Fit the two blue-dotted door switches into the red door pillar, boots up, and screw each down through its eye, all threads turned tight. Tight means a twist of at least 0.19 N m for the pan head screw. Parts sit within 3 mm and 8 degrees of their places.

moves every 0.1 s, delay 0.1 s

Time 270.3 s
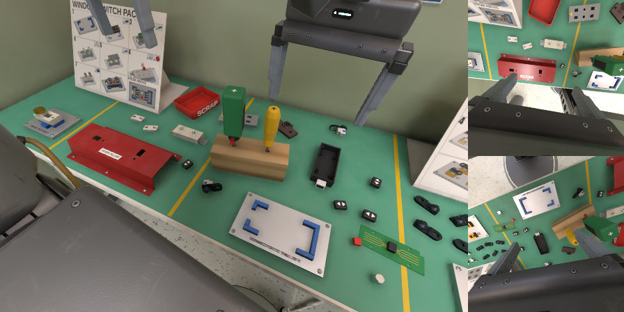C549 R527545309500600500415500552110e558469244 L450538354500600500585500448110e409473304 E531549

hold
R500498500 L500498500
R500494500e500494500 L500494500e500494500
R500487500e500487500 L500487500e500487500
R500480500e501480500 L500480499e500480500
R500475499e500477499 L500475499e501477499
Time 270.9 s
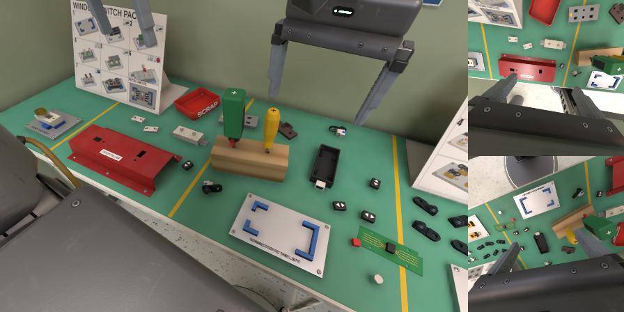C549 R527545309500600500415500552110e557469244 L450538354500600500585500448110e410473304 E531549

R500472499e498476498 L500471499e503474498
R501473500e499476498 L501473500e502475499
R501475500e499476499 L501475500e502476499
R500476500e500477500 L500477500e501476500
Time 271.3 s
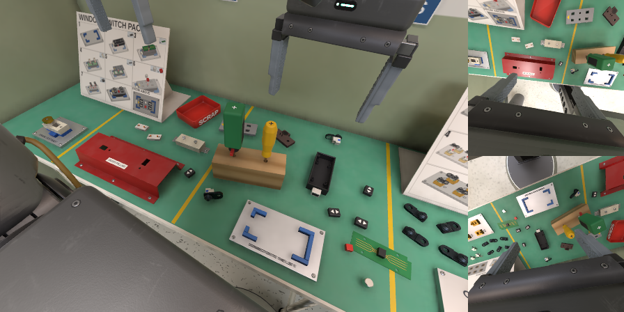C549 R527543309500600500415500552110e557469244 L450536354500600500585500448110e411472303 E531549

R500478500e500477501 L500478500e499477500
R500477500e500476500 L500476500e500476500
R500476499e500476500 L500476500e500476500
R500476499e500477500 L500476500e500477500
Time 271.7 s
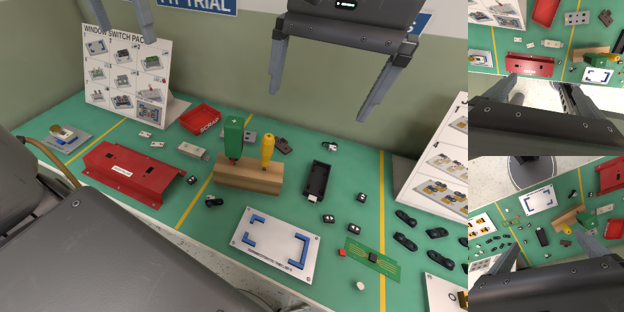C549 R527543309500600500415500552110e557469244 L450536354500600500585500448110e411472303 E531549

R500477500e500477500 L500477500e500478500
R500478500e500477501 L500478500e499478501
R500478500e501477501 L500478500e499477501
R500477500e501477500 L500477500e500477500
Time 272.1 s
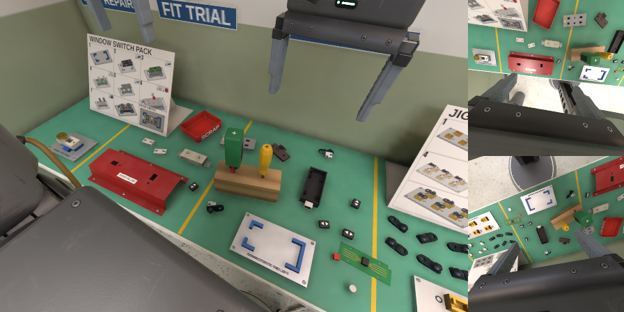C549 R527543309500600500415500552110e557469244 L450536354500600500585500448110e411472303 E531549

R500477500e500477500 L500476500e500477500
R501479500e500477500 L500478499e499478501
R501484499e502478502 L500484499e495480503
R500490500e503485502 L500491500e496487503
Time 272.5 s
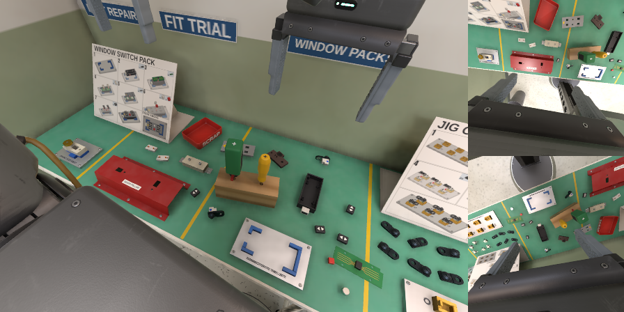C549 R527544309500600500415500552110e557469244 L450536354500600500585500448110e410473303 E531549

hold
hold
L501499500
hold
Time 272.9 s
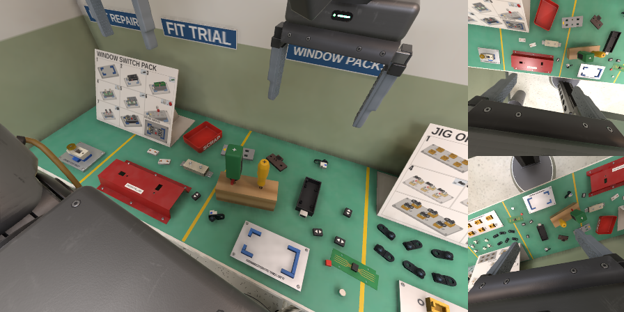C549 R527545309500600500415500552110e558469245 L450539354500600500585500448110e409473304 E531549

hold
hold
L499500499
L497501499499501499500
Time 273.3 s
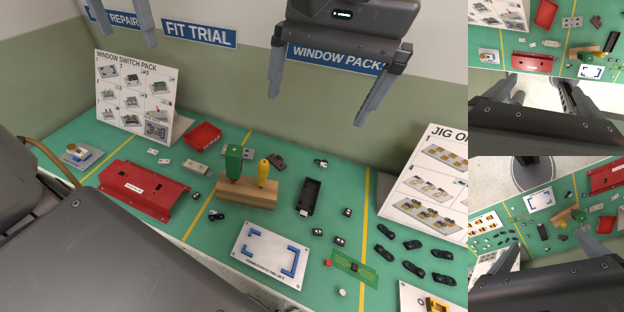C549 R527545309500600500415500552110e557469245 L450538354500600500585500448110e410473304 E531549

L495502497498502497500
L492503496497503495500
L488505494496503493500
L485507492495504492500
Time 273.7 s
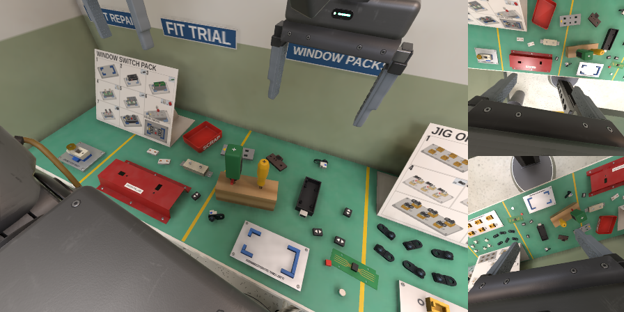C549 R527545309500600500415500552110e557469245 L449539353503600498584496446110e406475304 E531549

L484510490495506490500
L485512489494508487500
L486514487493510485500
L486517485492512483500
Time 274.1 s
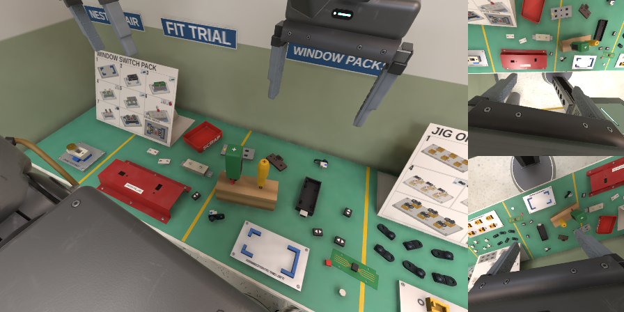C549 R527545309500600500415500552110e557469245 L443543349516598490578481440110e394482304 E531549

L489519483493514481500
L492521482493515479500
L497523481493518477500
L501523480493520475500
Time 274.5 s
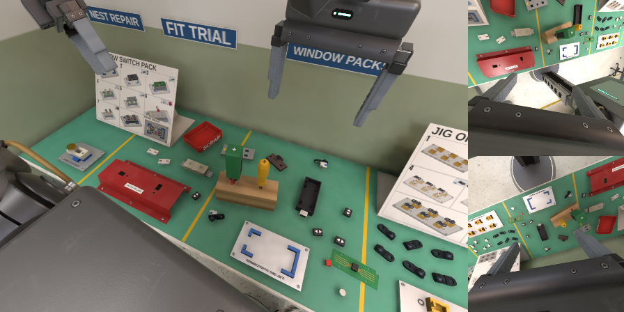C549 R527545309500600500415500552110e558469245 L438550343537590476559457431110e379497305 E531549

L507523479494522473500
L512521477496524471500
L517519477497525469500e485568523
L521517476497526468500e494571528
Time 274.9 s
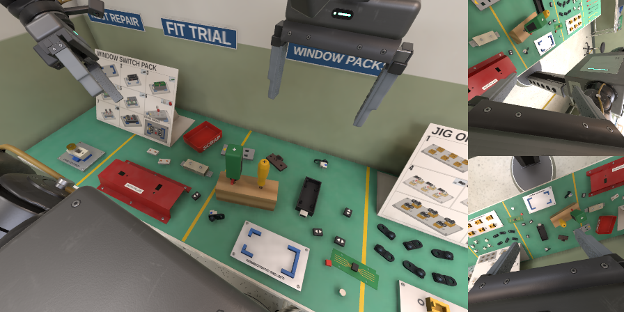C549 R527545309500600500415500552110e558469245 L440559335556570456518438424110e368519310 E531549

L525517479496525470500e503570533
R501500500 L530519487495519476500e513565534
L536524499491509488500e520561536
L542529511488499502500e527552537
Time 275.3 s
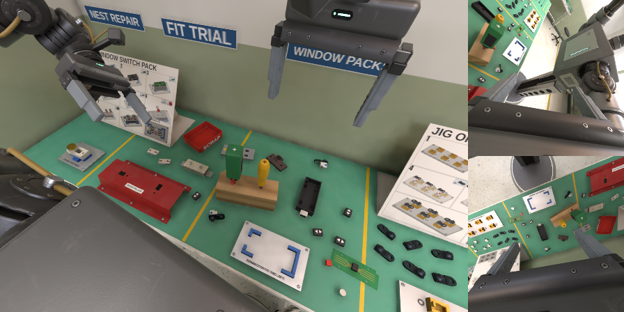C549 R527545309500600500415500552110e558469245 L450566327561543434468437430110e368546322 E531549

L547533520486493514500e535539540
L551533523486490521500e540527538
L554531522488488525500e542517538
L556529520490488526500e545510535
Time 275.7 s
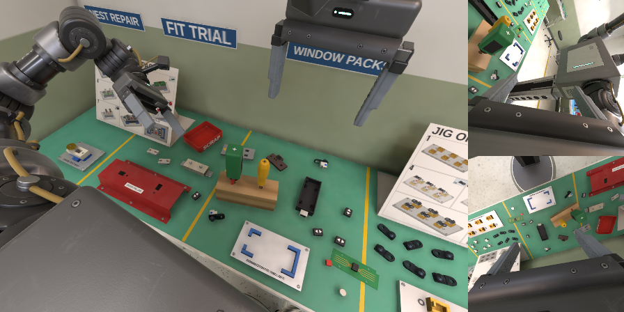C549 R527545309500600500415500552110e558469244 L467578333560538429479422441110e381563337 E531549

L555526517493487527500e545501533
L553523516495487527500e547493532
L550520515498487527500e547485527
L546518514501486526500e546481526
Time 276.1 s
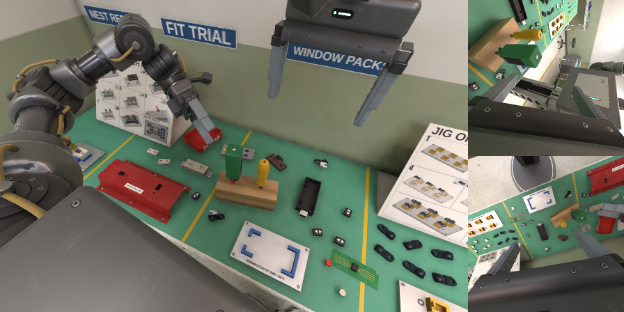C549 R527545309500600500415500552110e557469244 L488588340554551433517415449110e399565350 E531549

L542515514504485526500e545476521
L538513515506484524500e542473518
L533510517507484522500e540470514
L527508517508485519500e535471510
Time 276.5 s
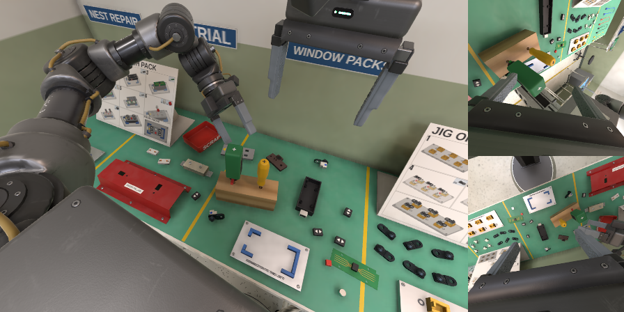C549 R527545309500600500415500552110e557469244 L505594345545570444553429453110e418556359 E531549

L522505517509485516500e531471505
L518504517509486514500e527471503
L515501517509487512500e523475502
L512500515508489510500e520479501
